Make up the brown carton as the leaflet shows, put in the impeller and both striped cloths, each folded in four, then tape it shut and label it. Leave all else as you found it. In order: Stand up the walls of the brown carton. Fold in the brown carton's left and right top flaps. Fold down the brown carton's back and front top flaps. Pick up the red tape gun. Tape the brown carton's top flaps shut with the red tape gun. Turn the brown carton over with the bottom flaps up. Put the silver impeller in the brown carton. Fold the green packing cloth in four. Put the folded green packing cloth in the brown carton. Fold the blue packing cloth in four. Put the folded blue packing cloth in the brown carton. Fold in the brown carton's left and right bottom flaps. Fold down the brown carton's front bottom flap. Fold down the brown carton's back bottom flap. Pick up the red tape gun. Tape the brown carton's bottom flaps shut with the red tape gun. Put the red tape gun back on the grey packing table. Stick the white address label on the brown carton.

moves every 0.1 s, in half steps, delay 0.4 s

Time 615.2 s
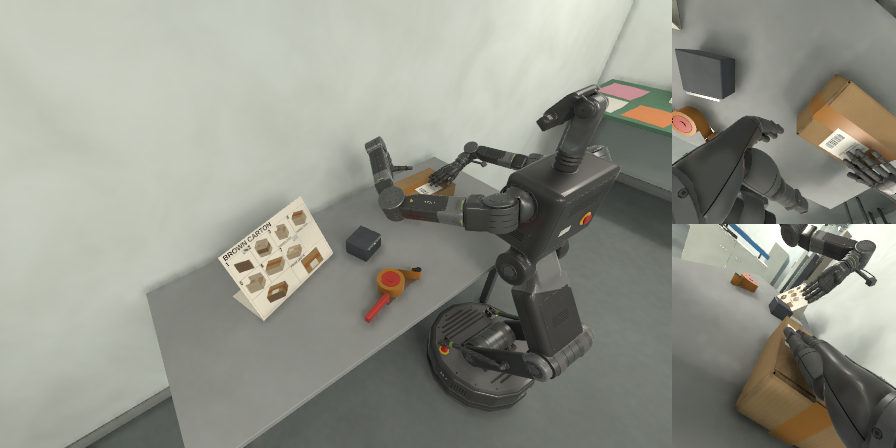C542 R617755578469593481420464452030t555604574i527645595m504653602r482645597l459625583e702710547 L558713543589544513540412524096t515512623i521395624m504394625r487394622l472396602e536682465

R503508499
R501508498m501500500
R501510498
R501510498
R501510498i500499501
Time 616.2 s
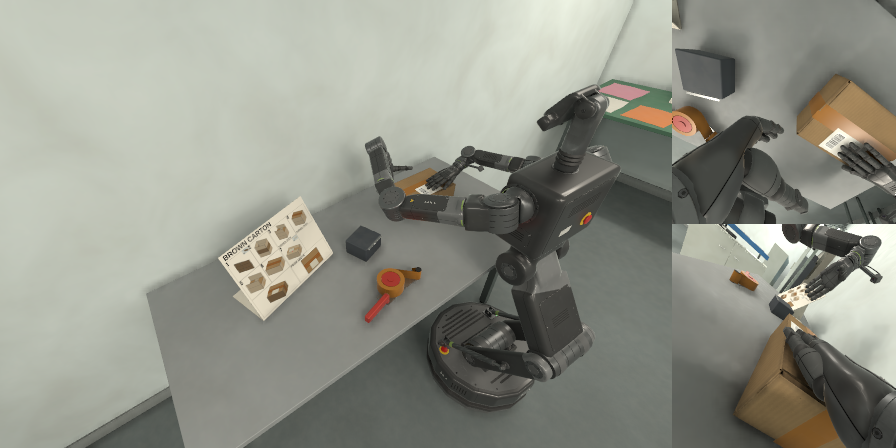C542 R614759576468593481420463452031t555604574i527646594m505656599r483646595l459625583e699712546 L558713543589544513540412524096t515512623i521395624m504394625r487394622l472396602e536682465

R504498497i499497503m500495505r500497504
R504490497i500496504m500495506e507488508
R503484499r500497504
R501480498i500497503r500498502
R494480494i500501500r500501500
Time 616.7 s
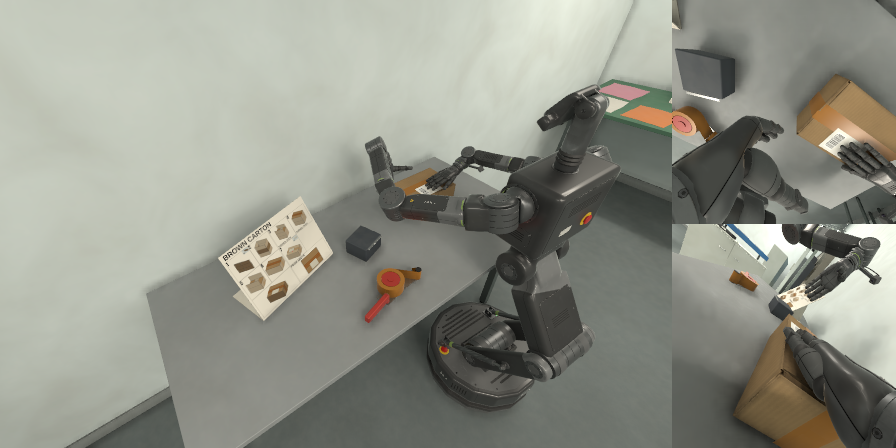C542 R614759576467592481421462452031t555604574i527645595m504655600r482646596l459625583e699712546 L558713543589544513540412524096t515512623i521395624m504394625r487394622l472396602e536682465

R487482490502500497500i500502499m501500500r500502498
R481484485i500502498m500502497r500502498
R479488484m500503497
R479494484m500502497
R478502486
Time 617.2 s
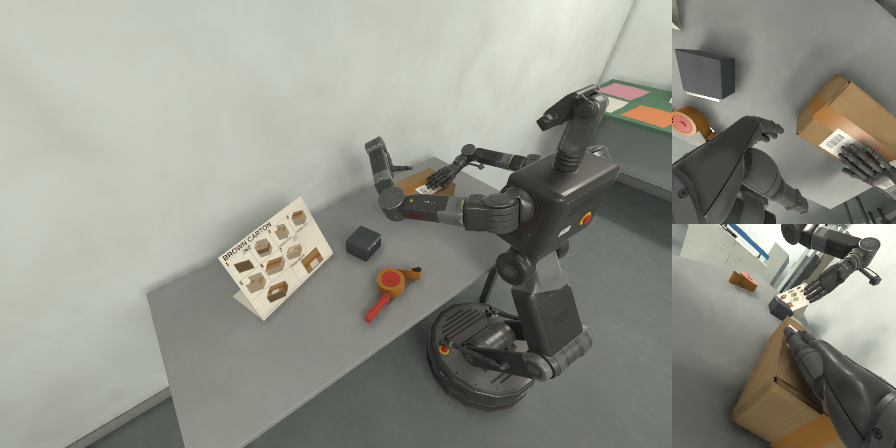C542 R614756576469593481420464452027t555604574i527641599m504650606r482643600l459625583e701710547 L558713543589544513540412524096t515512623i521395624m504394625r487394622l472396602e536682465

R478508486
R478510486
R487510490
R494508494
R501508498
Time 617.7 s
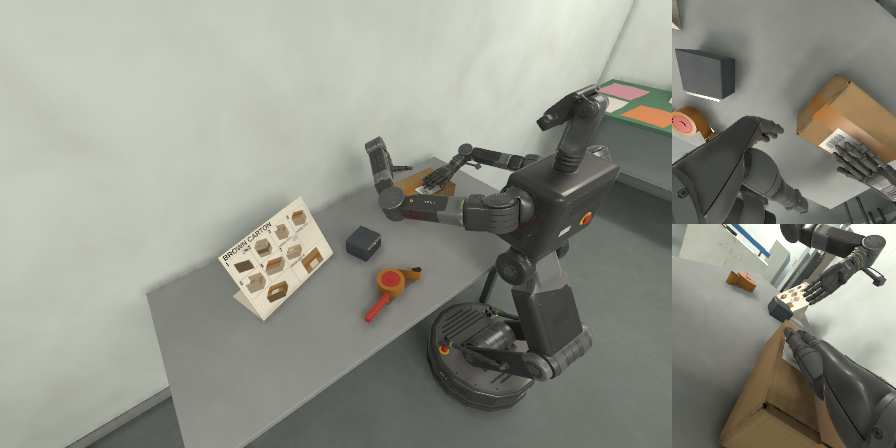C542 R609754573470594482420465452029t555604574i527643597m505653602r482645598l459625583e699710547 L558713543589544513540412524096t515512623i521395624m504394625r487394622l472396602e536682465

R503506499
R503508499
R501508498m500499502
R501510498m500499502r500501499
R501510498501500498500r500501499
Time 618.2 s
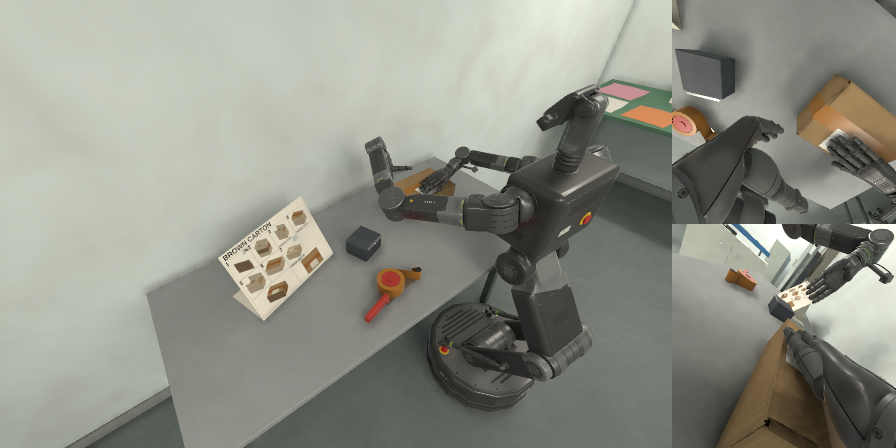C542 R605757571470594482420465452029t555604574i527643597m505653602r482645598l459625583e696712546 L558713543589544513540412524096t515512623i521395624m504394625r487394622l472396602e536682465

Rm499498503r500501499 L501498498
Ri500498502r500499501
R502506497i500498503m499498502
Ri500497503m499497503r500499501
Ri500497504m499496504
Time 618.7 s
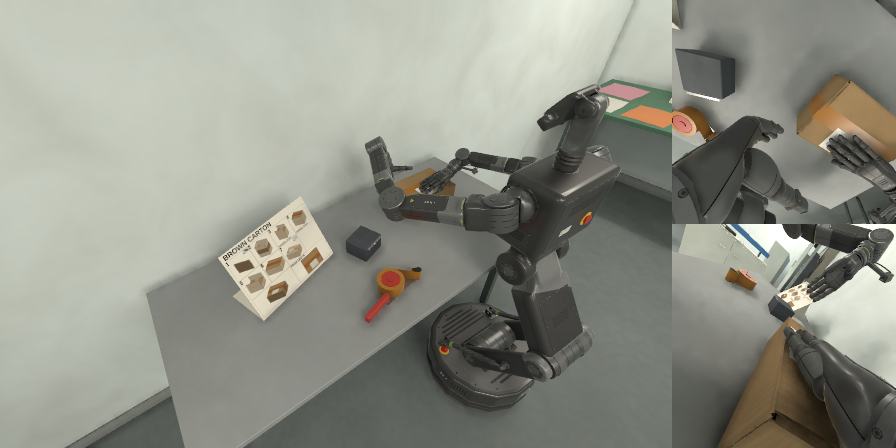C542 R605759571469593481420464452031t555604574i527645595m505655600r482647596l459625583e696712545 L558713543589544513540412524096t515512623i521395624m504394625r487394622l472396602e536682465

R503506499503500495500i500497503m500497503r500498501
R503508499504500493500i500497503m500496504r500498502
R504508500505500491500i500497503m500497502
R504510500506500490500m500496504r500498502
R506510501506500490500m499497502
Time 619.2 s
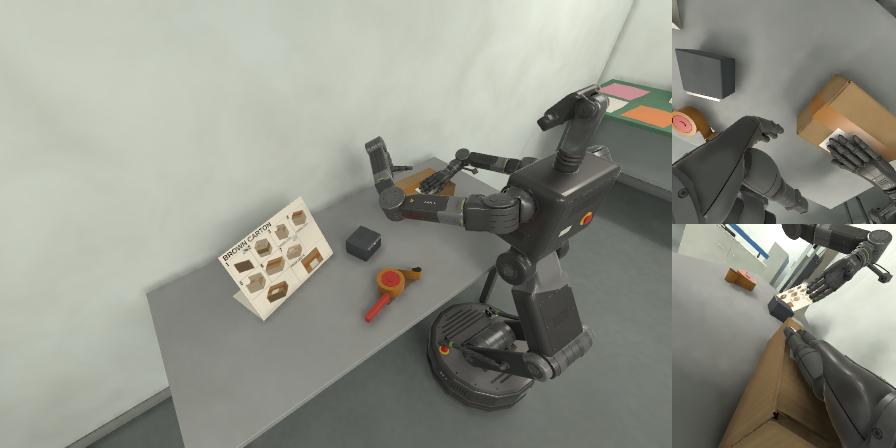C542 R605759571468593481420463452030t555604574i527644596m504655601r482646596l459625583e696713545 L558713543589544513540412524096t515512623i521395624m504394625r487394622l472396602e536682465

R505512498i500497504m499495504
Rm499497502r500498503
Rm499496503
Rm500498500
R505510498m500498501
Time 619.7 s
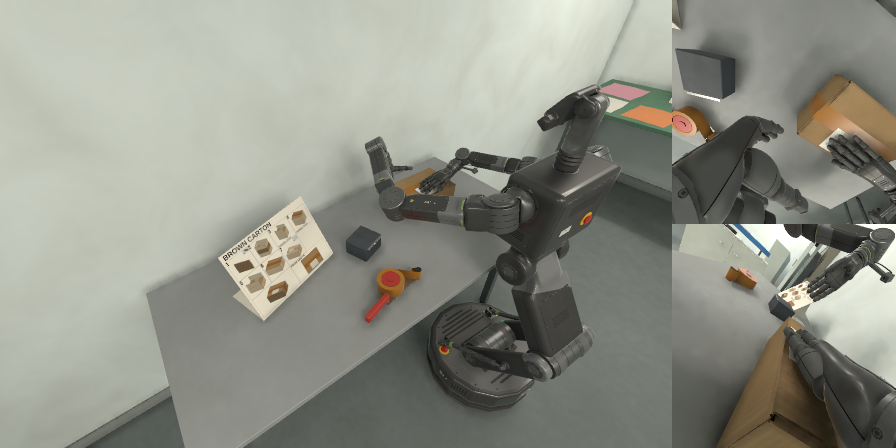C542 R606758571470594483420465452030t555604574i527644596m505655601r482645596l459625583e696712545 L558713542589544513540412524096t515512623i521395624m504394625r487394622l472396602e536682465

R504502500m500499499
R504490500m500499499
R503482499i500496505m500498500r501497504
R504476500i500496504m500497503
R515476506m500498504
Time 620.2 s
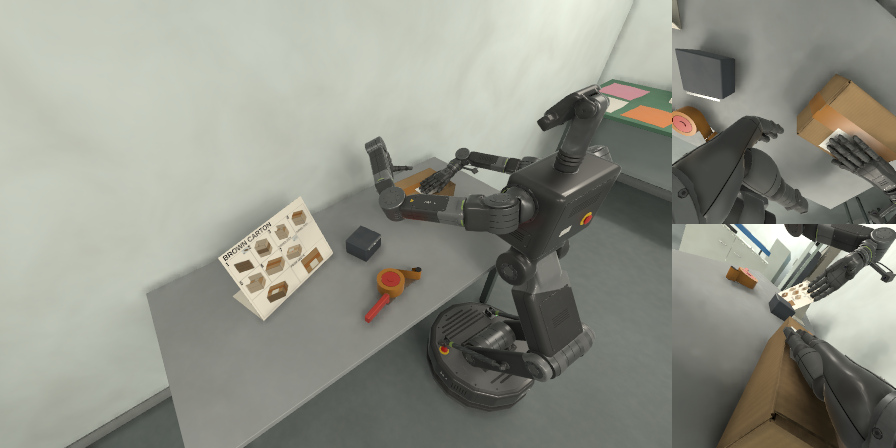C542 R606758571470594483420465452031t555604574i527645595m504656599r482646596l459625583e696712545 L558713543589544513540412524096t515512623i521395624m504394625r487394622l472396602e536682465

R524480514i500500499m500499503r500501499
R531492518i500503497m500499503r499502498
R532506516i500503497
R522512510m500501500r500502497
R510514503
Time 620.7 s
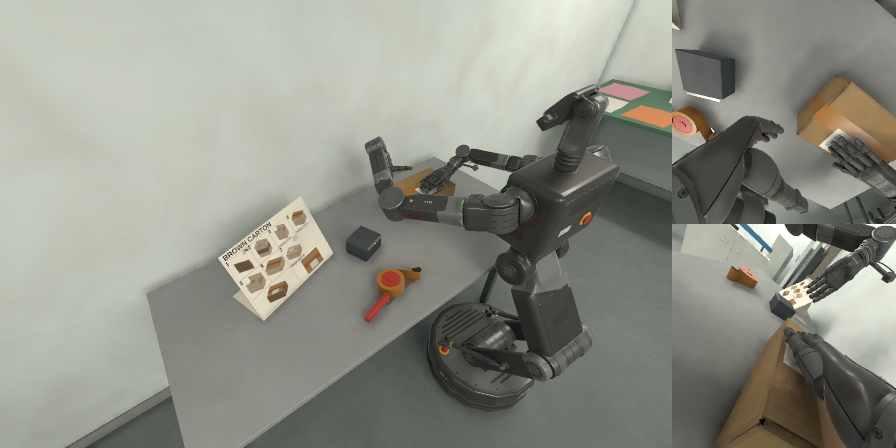C542 R607755572473595484419469451027t555604574i527640600m504653601r483643600l459625583e698711547 L558713543589544513540412524096t515512623i521395624m504394625r487394622l472396602e536682465

R503510499m500501499
R501512498r500501498
R501512498r499501499
R501514498r499501498
R501516498r500496503
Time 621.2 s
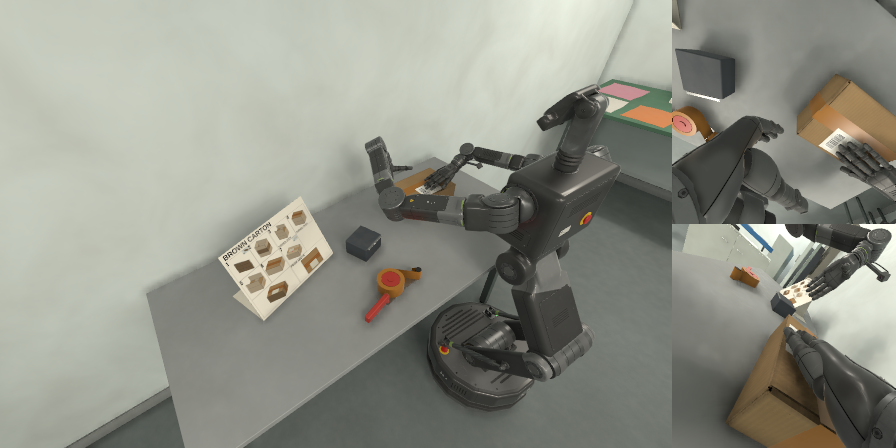C542 R612756575473595484419469451029t555604574i527643597m504653602r483644599l459625583e700710547 L558713543589544513540412524096t515512623i521395624m504394625r487394622l472396602e536682465

R501516498r499499500
R502516497m500497504r499496504
R502514497i500498502r499496503
Ri500497503m500496505r499499499
Rm500497504r499495503
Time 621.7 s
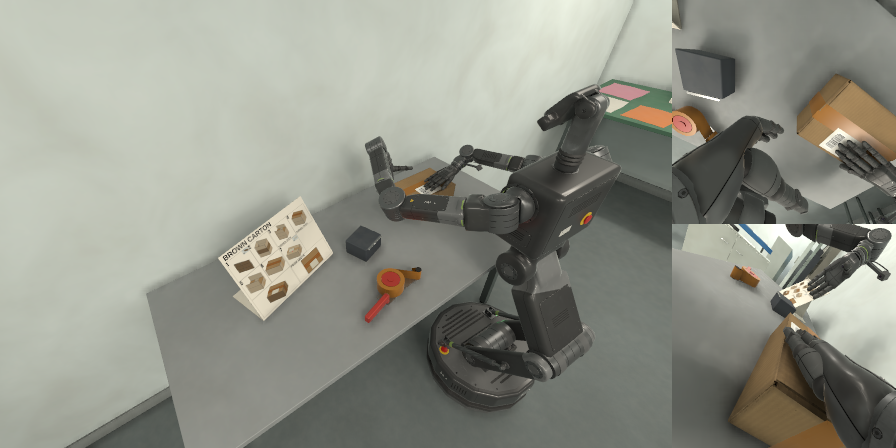C542 R612758575471594484419467451031t555604574i527645595m504655599r483645597l459625583e699711546 L558713543589544513540412524096t515512623i521395624m504394625r487394622l472396602e536682465

Ri500497503r499499498
R502506497m500497504r499498499
R504496497i500497504m500496504r499501497
R504484497r499499501e506486510
R501478498i500497504m500496504r500501500e508484511
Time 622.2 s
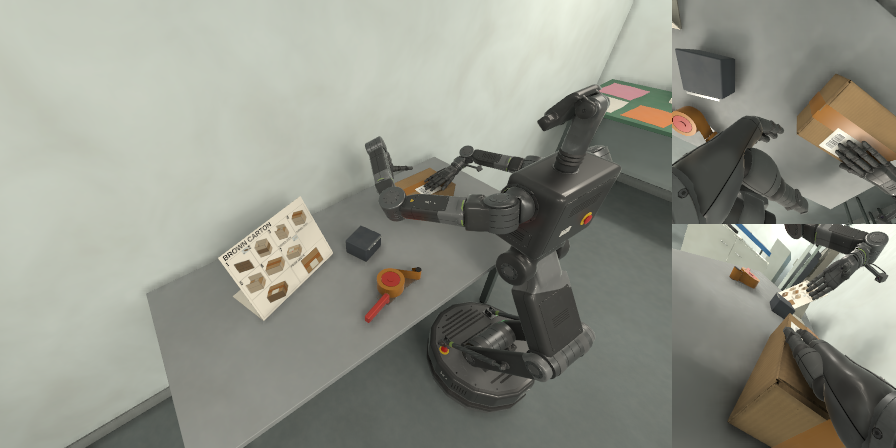C542 R612758575470594483420465452031t555604574i527645595m504656599r483646596l459625583e699712546 L558713543589544513540412524096t515512623i521395624m504394625r487394622l472396602e536682465

R506476501i500497504m500495505
R515482506i500500501m500498502r501500501
R524486511i500501498m500501499r501499503
R525488512m500503498
R525492512m500502498r500499502
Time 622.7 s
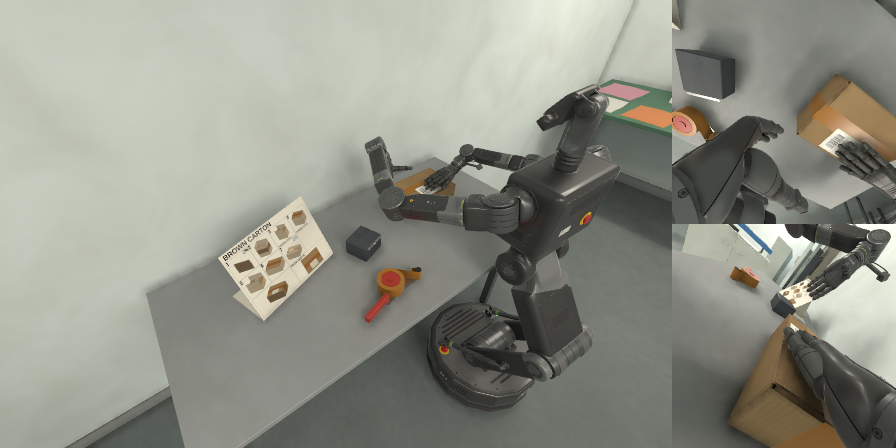C542 R612756575472595484419468451028t555604574i527642598m504653602r481646594l459625583e700710547 L558713543589544513540412524096t515512623i521395624m504394625r487394622l472396602e536682465

R526500515i500499500
R526506515i500503496
R525506512m500499500
R520506509m500499500
R511510504m500504495
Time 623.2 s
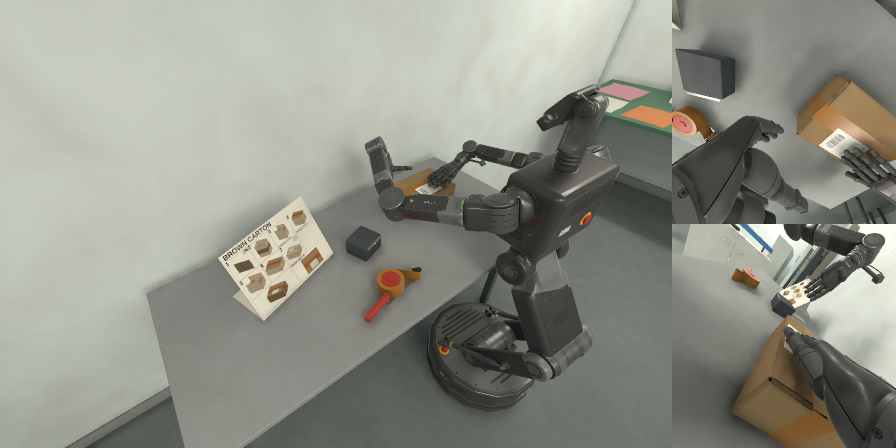C542 R617754578473595484419469451028t555604574i527641601m504654602r482645597l459625583e703709548 L558713543589544513540412524096t515512623i521395624m504394625r487394622l472396602e536682465

R504512500i500499500
R501514498i500503496m500504494
R501514498i500502497m500503496
R501516498i500503497m500502496
R500516496i500502497m500502496
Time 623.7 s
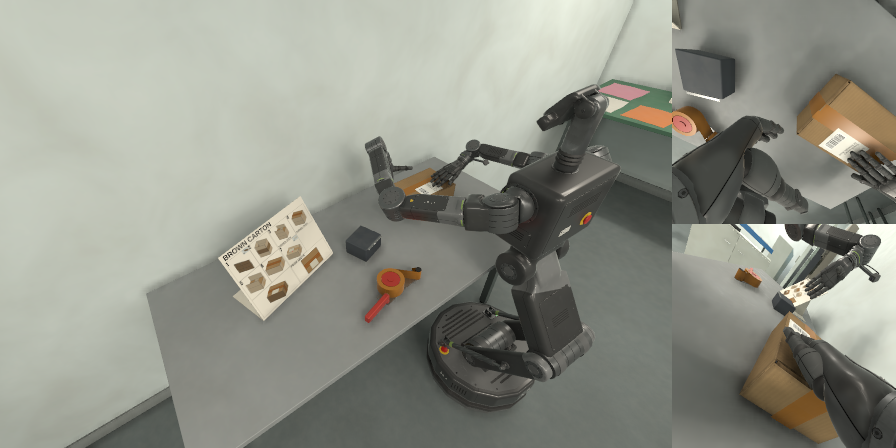C542 R622755581473595484419468451026t555604574i526641601m504650607r482645597l459625583e705709548 L558713543589544513540412524096t515512623i521395624m504394625r487394622l472396602e536682465

R500518496i500502497m500501497
R500518496m500500498
Ri501501498m500497501
Ri501500499
Ri501500499m500499499r500498503
